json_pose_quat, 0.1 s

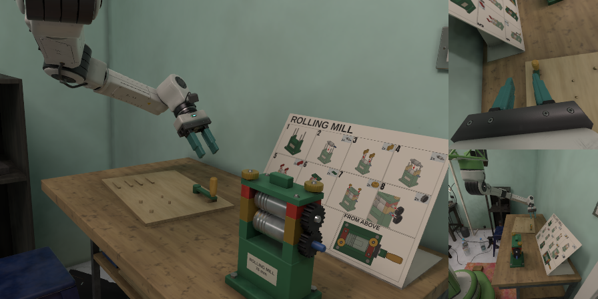R 825 -124 143, -35 -58 -73, -76 63 -14, 39. Base. Camera -203 -350 393, 96 17 -23, 18 -98 4
{"arm": {"position": [0.825, -0.124, 0.143], "rotation": [0.297, 0.374, -0.853, 0.213], "gripper": 0.039}, "base": [0.000, 0.000, 0.000]}

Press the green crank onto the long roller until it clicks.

{"arm": {"position": [0.830, -0.099, 0.101], "rotation": [0.332, 0.440, -0.813, 0.188]}}
